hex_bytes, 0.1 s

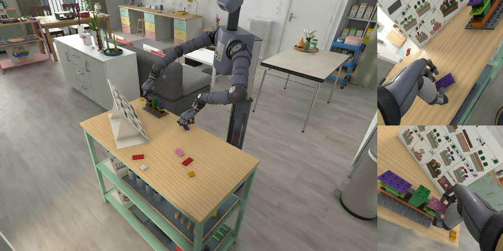R -269 807 1500, 0 100 0, -69 0 -72, 16, tips 18 25 107, 17 67 108, 6 45 63, -10 43 56, -22 41 51. L 6 874 1252, 0 100 0, 94 0 34, 25, tips 16 -19 107, 16 -75 107, 6 -44 74, -10 -40 66, -21 -39 59. Base. Camera 893, 1 57 82, 100 -3 0

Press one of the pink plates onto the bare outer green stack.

800800800800800800FEE800800800800800800800800800800800800800800800800800800800800800BD7800800800800800800800800800800800800800800800800800800
